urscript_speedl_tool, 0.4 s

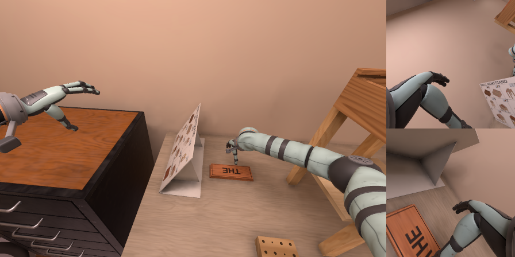R 205 556 526, 5 100 -3, -12 4 99, 81, tips 13 -19 99, 18 97 100, 4 98 101. L -281 208 351, 33 75 57, -41 66 -63, 81, tips 13 15 100, 18 -94 101, 3 -94 103. Base. Head -10 30. Camera 1388, 1 60 80, 100 -2 0

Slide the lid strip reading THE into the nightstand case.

speedl(in_tool([-0.009, -0.069, 0.101, -0.06, 0.10, 0.47]), a=5) # right
rq_move(0) # right
set_thumb([0.000, 0.000, 0.000]) # right
set_index([0.000, 0.000, 0.000]) # right
set_middle([0.000, 0.000, 0.000]) # right
speedl(in_tool([0.001, 0.000, -0.001, 0.00, 0.00, 0.00]), a=5) # left
rq_move(0) # left
set_thumb([0.000, 0.000, 0.000]) # left
set_index([0.000, 0.000, 0.000]) # left
set_middle([0.000, 0.000, 0.000]) # left
set_base([0.000, 0.000, 0.000])
set_head([0.00, 0.00])
